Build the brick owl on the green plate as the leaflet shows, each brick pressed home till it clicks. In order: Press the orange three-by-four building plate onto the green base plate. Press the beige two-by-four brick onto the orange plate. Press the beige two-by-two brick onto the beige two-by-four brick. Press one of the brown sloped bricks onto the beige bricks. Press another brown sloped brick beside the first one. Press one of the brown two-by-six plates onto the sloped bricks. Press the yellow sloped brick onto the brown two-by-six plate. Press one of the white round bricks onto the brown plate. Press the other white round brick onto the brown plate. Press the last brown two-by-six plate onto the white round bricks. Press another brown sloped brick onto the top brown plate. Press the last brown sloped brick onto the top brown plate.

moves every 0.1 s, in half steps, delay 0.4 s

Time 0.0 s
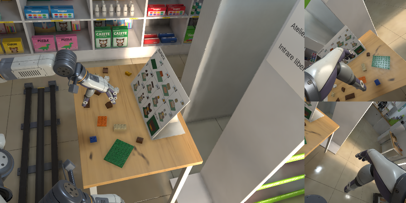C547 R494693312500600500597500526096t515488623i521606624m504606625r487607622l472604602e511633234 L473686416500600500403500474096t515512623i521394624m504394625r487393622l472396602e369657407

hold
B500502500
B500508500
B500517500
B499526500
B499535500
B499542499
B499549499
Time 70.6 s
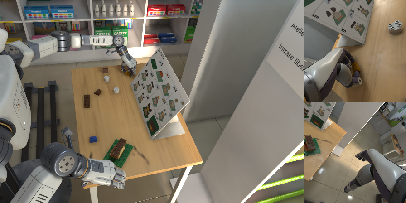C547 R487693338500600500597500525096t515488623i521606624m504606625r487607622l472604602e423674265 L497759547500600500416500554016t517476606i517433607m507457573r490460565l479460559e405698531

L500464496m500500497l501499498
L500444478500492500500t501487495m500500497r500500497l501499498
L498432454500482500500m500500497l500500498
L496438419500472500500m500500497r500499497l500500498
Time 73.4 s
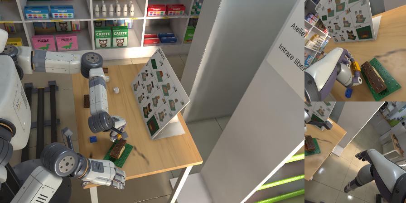C547 R487693338500600500597500525096t515488623i521606624m504606625r487607622l472604602e423674265 L493738410500600501455501411016t517475607i517433608m507455563r490458556l478458551e458684466

L500506500
hold
hold
L500502500500502500500
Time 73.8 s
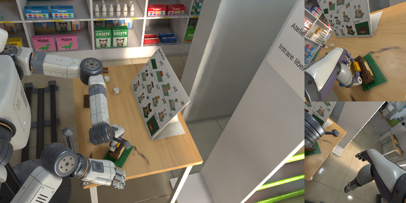C547 R487693338500600500597500525096t515488623i521606624m504606625r487607622l472604602e423674265 L493741405500600500461500408016t517475607i517433608m507455563r490458556l478458551e458684459

L498504501500504500500
L498506501500504500500
L500508500
L500508500
L500506500
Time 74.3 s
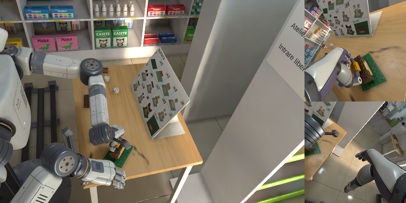C547 R487693338500600500597500525096t515488623i521606624m504606625r487607622l472604602e423674265 L493742405500600500460500408016t517475607i517433608m507455563r490458556l478458551e458685459

L500504500
L500504500
hold
hold
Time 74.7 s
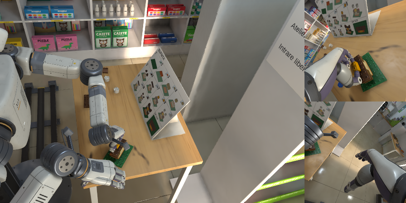C547 R487693338500600500597500525096t515488623i521606624m504606625r487607622l472604602e423674265 L493743405500600500459500409016t517475607i517433608m507455563r490458556l478458551e458685460

L500506500
L500510500
L500514500
L500514500
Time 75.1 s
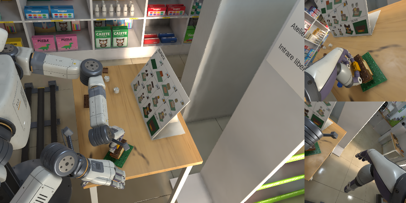C547 R487693338500600500597500525096t515488623i521606624m504606625r487607622l472604602e423674265 L493744405500600500459500409016t517475607i517433608m507455563r490458556l478458551e458686460

hold
hold
L500508500
L500504500
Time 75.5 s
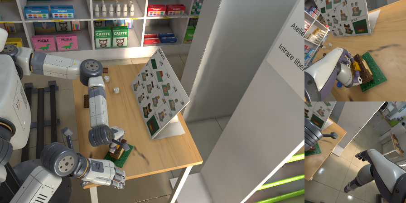C547 R487693338500600500597500525096t515488623i521606624m504606625r487607622l472604602e423674265 L493745405501600500459500409016t518475606i517433607m507455563r490458556l478458551e458686460

L500502500
L500500500
hold
hold
L500500500t499493498i501507498
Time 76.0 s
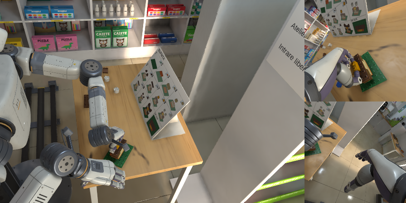C547 R487693338500600500597500525096t515488623i521606624m504606625r487607622l472604602e423674265 L493745405500600500459500409016t518475606i517433608m507455563r490458556l478458551e458686460

Lt500500499i500501500
Lt500502500i500498500
L500500500t500505501i500496500
Li499496500
Lt499503500
Li499498500m500501505r500501504l500501501
Lm500502507l500502505
L500498500i500499500m500501508r500501507l500501504
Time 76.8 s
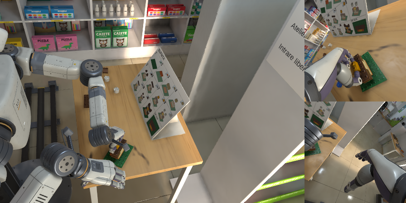C547 R487693338500600500597500525096t515488623i521606624m504606625r487607622l472604602e423674265 L493745405500600500459500409021t517478607i517430608m507455563r490458556l478458551e458686460

Lm500500506l500501503
L500488500m500500505r500500504l500500502
L500474500
L500462513500502500500r500500502l501500502
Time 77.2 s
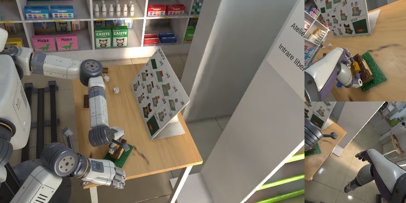C547 R487693338500600500597500525096t515488623i521606624m504606625r487607622l472604602e423674265 L493745405500600500459500409023t517480607i516427608m507457569r490459561l478460555e458686460

L498454539500506500500e500468547
L493460573500508500500l501500502e496446574
Re503500501 L489476605500512500500e485418602
L487494624500516500500e471406614
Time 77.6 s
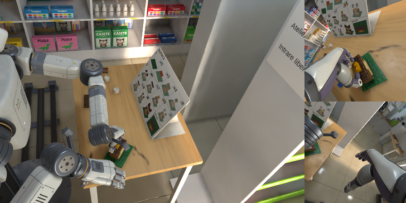C547 R487693338500600500597500525096t515488623i521606624m504606625r487607622l472604602e423674265 L493740406500600500458500409023t517480607i517427608m507457574r490459565l478460557e458684461

L485504632501516502500l500501501e459436620
L488504628501516502500e448468622
L486510629501516502500e438486620
L488514628500516500500e428490614
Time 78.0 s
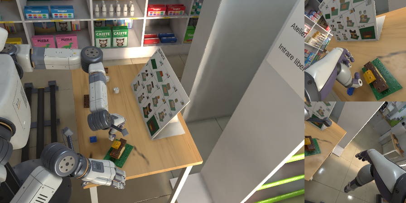C547 R487693338500600500597500525096t515488623i521606624m504606625r487607622l472604602e423675265 L491735426501600500451501413023t517480607i517427608m507457574r490459566l479460559e455669480

L488516628500516500500e417494613
L487516626500516500500e408510606
L488518628500516500500
L486522629500516500500
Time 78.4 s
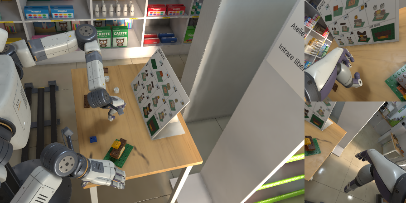C547 R487693338500600500597500525096t515488623i521606624m504606625r487607622l472604602e423674265 L488736449500600500442500419023t517480607i517427608m507457574r490460566l478461559e442664505

L487522626502516499500
L488522616502516499500e400510559
L490522607500514500500e412506543
L492520590500510500500
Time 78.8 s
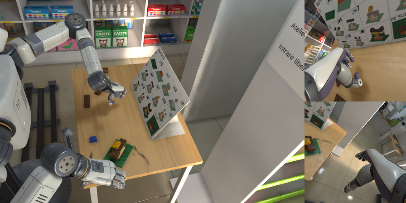C547 R487693338500600500597500525096t515488623i521606624m504606625r487607622l472604602e423674265 L485740479500600500431500427023t517480607i517427608m507457574r490460566l478461560e422667526

L493520569500508500500
L494524546500506500500
L497522524
L499516507
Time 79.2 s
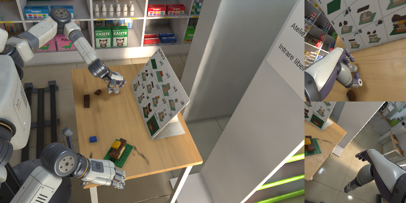C547 R487693338500600500597500525096t515488623i521606624m504606625r487607622l472604602e423674265 L483745501500600500424500434023t517480607i517427608m507457574r490460566l478461560e403669536

hold
hold
L500500500
hold
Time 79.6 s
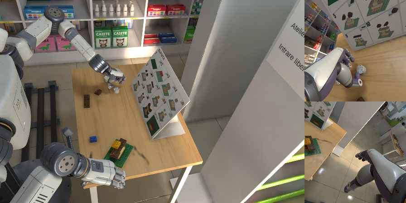C547 R487693338500600500597500525096t515488623i521606624m504606625r487607622l472604602e423674265 L482749508500600500423500437023t517480607i517427608m507457574r490460566l478461560e399671537

L500506500t500498499i500502499
L498516501t500494498i501506498m500500498r500500499l501499499
L498524501500502500500t500498499i500502499m499500500r500501500l501500500
L498526501t501493499i501506499m500500498r500500498l500499498
L500522500t500501501i500501501m500500501r500500501l500500501
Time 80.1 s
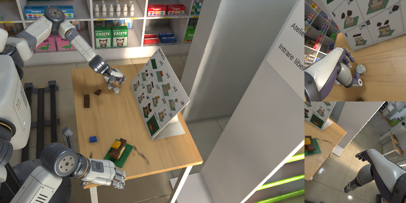C547 R487693338500600500597500525096t515488623i521606624m504606625r487607622l472604602e423674265 L482749508500600500423500437023t517480607i517427608m507457574r490460566l478461560e399671537

L500516500t501496500i501506499m500500499r500499499l500500499
L500508500t500502501i500500501m500500501r500500501l500500501
L500504500t500495499i500505499m500500499r500500499l500500499
Lt500501500i499497501m500500502r500500501l500500501
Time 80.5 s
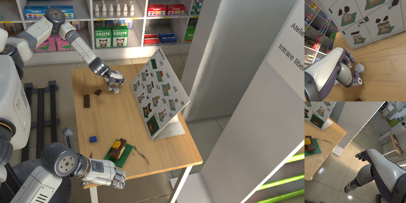C547 R487693338500600500597500525096t515488623i521606624m504606625r487607622l472604602e423674265 L482754508500600500422500437015t517474605i517432606m506457573r490460565l479461558e400673537

Lr500500501
hold
Lt500496501i500504501
Lt500496501
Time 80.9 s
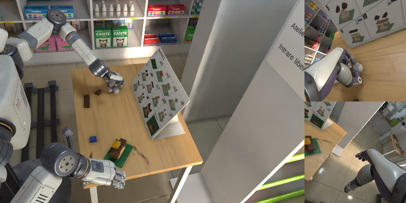C547 R487693338500600500597500525096t515488623i521606624m504606625r487607622l472604602e423674265 L482756508500600500422500437011t517472605i518436607m506457573r490460565l478461559e400674537

hold
Lt500501499i500501499
Lt501498498i501504498m500500499r500500499l501500499
Lt501496498i501505498m500500497r500500497l501500497
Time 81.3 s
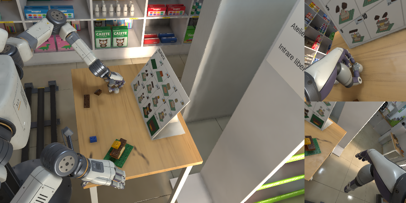C547 R487693338500600500597500525096t515488623i521606624m504606625r487607622l472604602e423674265 L482756508500600500422500437011t517472607i517435608m506457575r490460566l478461560e400674537

L501494497i501505498e504490498
L501482493500502500500t500494498i501506498m500500497r500500497
L505470470500510500500t500493498i501507497m500500497r500500497l500500498
L511468438500520500500t500493497i501508497m500500497l500500498
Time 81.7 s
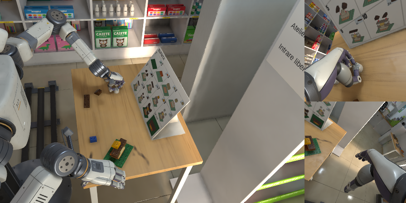C547 R487693338500600500597500525096t515488623i521606624m504606625r487607622l472604602e423674265 L482756508500600500422500437008t518470606i518438607m506457573r490460565l479461559e400674537

L518468405500530500500t500492497i501509496m500500497r500500497l500499498
L521470388500538500500t501491496i502510496m500500497r500500497l501499498e553484477
L524470377500542500500e565478469
L522472374500542500500t501490495i502511495m500500497r500499497l500499498e567478465
